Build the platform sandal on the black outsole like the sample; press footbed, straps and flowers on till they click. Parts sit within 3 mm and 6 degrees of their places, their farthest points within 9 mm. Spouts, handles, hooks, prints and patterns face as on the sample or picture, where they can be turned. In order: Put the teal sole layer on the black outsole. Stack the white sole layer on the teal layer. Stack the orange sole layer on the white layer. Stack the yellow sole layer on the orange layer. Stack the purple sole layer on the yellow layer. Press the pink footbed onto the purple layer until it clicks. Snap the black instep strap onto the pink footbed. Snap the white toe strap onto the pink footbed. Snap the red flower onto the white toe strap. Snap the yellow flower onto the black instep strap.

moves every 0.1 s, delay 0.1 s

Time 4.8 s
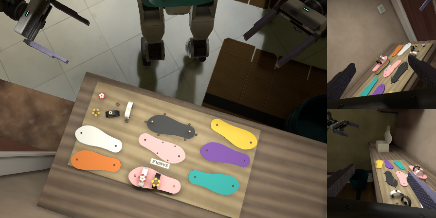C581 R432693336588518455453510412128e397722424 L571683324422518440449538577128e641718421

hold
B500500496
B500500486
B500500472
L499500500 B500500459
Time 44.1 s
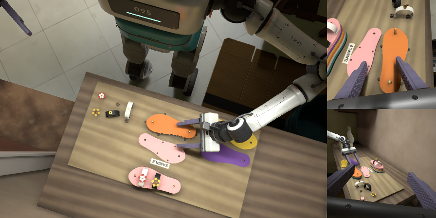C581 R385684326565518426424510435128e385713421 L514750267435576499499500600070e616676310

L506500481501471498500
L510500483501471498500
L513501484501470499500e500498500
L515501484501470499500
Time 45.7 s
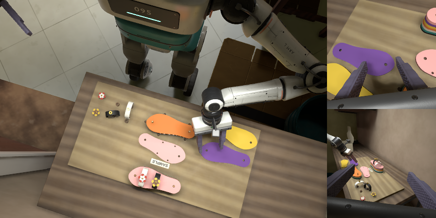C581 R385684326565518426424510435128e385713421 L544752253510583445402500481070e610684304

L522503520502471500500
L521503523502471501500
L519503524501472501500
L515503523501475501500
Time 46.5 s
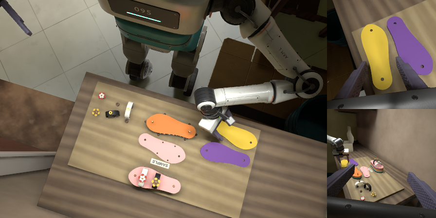C581 R385684326565518426424510435128e385713421 L561754272544585472446500416070e605691302

hold
L500500500
hold
L500501500
L500506500
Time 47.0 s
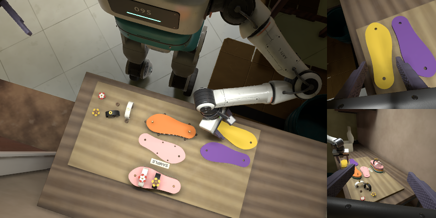C581 R385684326565518426424510435128e385713421 L561755273545586474450500413070e605692302

L500511500e500501500
L500513500e499501500
L500513499500500500460e499502500
L500510500500500500460
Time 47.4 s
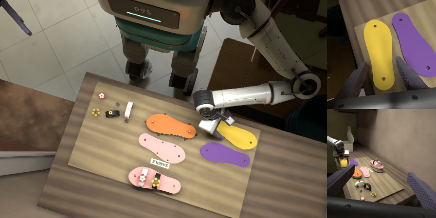C581 R385684326565518426424510435128e386713421 L561759273545586475450500413070e605692302

L499506500499500500460
L499503500500500500460
L500502500500501501490
L500502500500501501490
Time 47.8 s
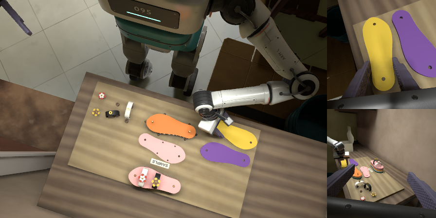C581 R385684326565518426424510435128e386713421 L561761273545585474450500413053e604693302

L500502500500500500490
hold
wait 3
L499498499500501501500
L499493497500503500500
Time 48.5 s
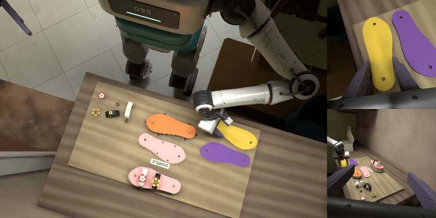C581 R385684326565518426424510435128e386713421 L561761273545585474450500414053e604693302

L498487491500507500500
L495482485500512500500
L492480478500518500500
L488481472500523500500
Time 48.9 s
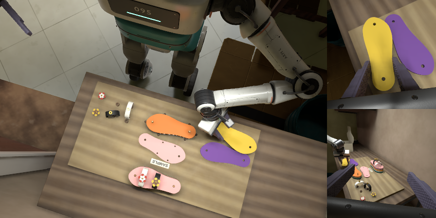C581 R385684326565518426424510435128e386713421 L560757270542586471443500418053e606690302

L485483471500527500500
L483485472500528500500
L481486474500528500500
L480486476499529501500
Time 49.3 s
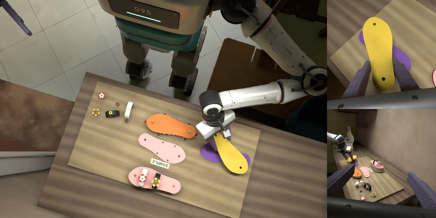C581 R385684326565518426424510435128e386713421 L554748257527586457415501448053e608685303

L479485478499529501500
L478485481500529500500
L478486485500528500500
L478486487500528500500
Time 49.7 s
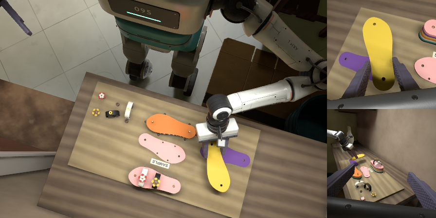C581 R386684326565518426424510435128e386713421 L544742247506586449401500489053e612680305

L478486490500529500500
L478486493500529500500
L480486496500529500500
L480486499500529501500
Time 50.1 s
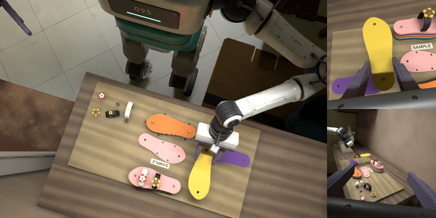C581 R385684326565518426424510435128e386713421 L536737243487586451404500526053e614676307

L482487501500528501500
L484488503499528500500
L485491505500529500500e500494498
L487494507500529500500
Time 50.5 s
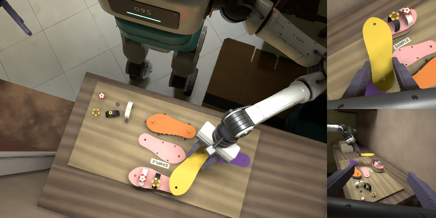C581 R385684326565518426424510435128e386713421 L527730243465586462427500568053e615674308

L490498509500529500500
L492504511500529500500
L495511512500528500500
L497516513500528500500
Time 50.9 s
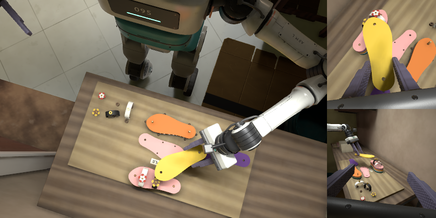C581 R385684326565518426424510435128e385713421 L522729247452586481463500593053e614674306

L500522514500529500500
L503525513499528500500
L505524512499525499500
L505520510500521499500
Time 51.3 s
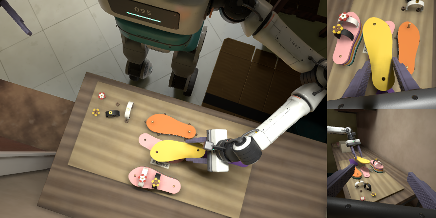C581 R385684326565518426424510435128e385713421 L522738252448585503505500600053e611677303

L505515507500515500500
L504509504500509500500
L502504502500504500500
hold
